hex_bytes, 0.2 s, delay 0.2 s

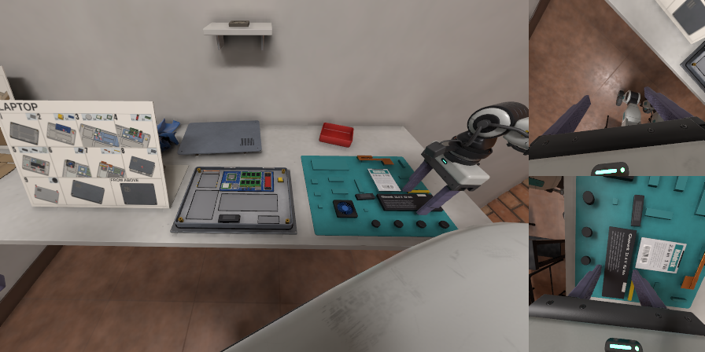R 450 443 319, 0 100 0, 2 0 100, 72. L -412 275 10, 0 100 0, 66 0 75, 128. Base. Head -24 47. Camera 1273, 0 73 68, 100 0 0

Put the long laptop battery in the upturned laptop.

7FE80380A8008008009B8800800800800800800000800800800800800
